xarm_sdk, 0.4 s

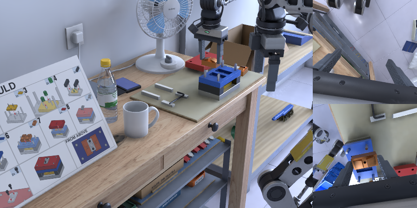R 394 -253 149, -6 -3 -100, 76 -65 -3, 60. L 339 219 283, 0 0 -100, 0 100 0, 110. Base. Camera 668 1279 754, -5 -89 -46, -100 5 0
right.set_servo_cartesian([394.3, -253.2, 149.2, -178.5, 3.4, 49.3])
right.set_gripper_position(463)
left.set_servo_cartesian([338.7, 219.3, 282.8, 180.0, 0.0, -180.0])
left.set_gripper_position(850)
base.move(0.0, 0.0, 0.0)

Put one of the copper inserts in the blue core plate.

right.set_servo_cartesian([367.0, -254.4, 117.7, -177.6, 4.7, 48.9])
right.set_gripper_position(385)
left.set_servo_cartesian([338.8, 219.6, 282.5, 180.0, 0.1, -180.0])
base.move(-0.1, 0.1, 0.0)
